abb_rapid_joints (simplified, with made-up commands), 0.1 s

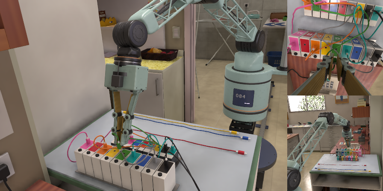R joints 14 57 53 6 51 -18, 1135 -254 172, 33 0 -94, -1 100 0, 10. Torso joints 49. Base. Camera 1692 170 597, -80 -47 -38, -48 87 -7
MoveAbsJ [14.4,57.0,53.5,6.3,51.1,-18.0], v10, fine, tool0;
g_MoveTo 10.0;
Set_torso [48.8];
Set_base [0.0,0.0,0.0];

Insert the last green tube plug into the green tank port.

MoveAbsJ [14.4,57.5,54.9,6.4,49.1,-18.1], v150, fine, tool0;
g_MoveTo 0.0;
